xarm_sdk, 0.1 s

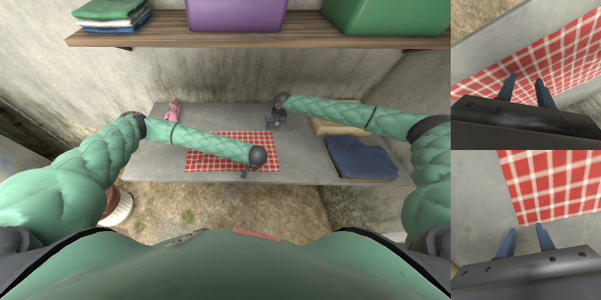R 778 -286 884, 8 0 -100, 0 100 0, 40. L 543 -110 874, 42 8 -90, 56 76 33, 40. Base. Head 0 55. Camera 137 -4 1570, 57 0 -82, 0 -100 0
right.set_servo_cartesian([777.9, -286.2, 883.7, 180.0, 4.8, 179.7])
right.set_gripper_position(311)
left.set_servo_cartesian([543.0, -109.6, 873.9, 160.1, 15.7, 138.0])
left.set_gripper_position(308)
base.move(0.0, 0.0, 0.0)
head.move(0.0, 55.0)

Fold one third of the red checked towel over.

right.set_servo_cartesian([777.8, -286.1, 883.8, 180.0, 4.8, 179.8])
left.set_servo_cartesian([538.2, -160.6, 871.5, 167.9, 14.9, 150.2])
base.move(0.1, -0.2, 0.0)
head.move(0.2, 55.0)
